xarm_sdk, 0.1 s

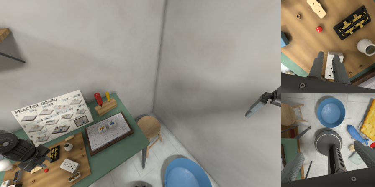R 310 -400 545, 0 0 -100, -64 -77 0, 110. L 301 547 118, 0 0 -100, 93 -36 0, 21. Base. Head 1 43. Camera 133 1 834, 73 1 -69, 1 -100 0
right.set_servo_cartesian([310.0, -400.0, 544.8, 179.9, 0.3, -40.1])
right.set_gripper_position(850)
left.set_servo_cartesian([300.6, 547.3, 118.4, 179.8, 0.1, 68.6])
left.set_gripper_position(162)
base.move(0.0, 0.0, 0.0)
head.move(0.8, 43.3)

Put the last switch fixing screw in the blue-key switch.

right.set_servo_cartesian([310.1, -399.9, 544.8, 179.9, 0.3, -40.1])
left.set_servo_cartesian([259.6, 596.0, 118.5, 179.9, 0.1, 74.4])
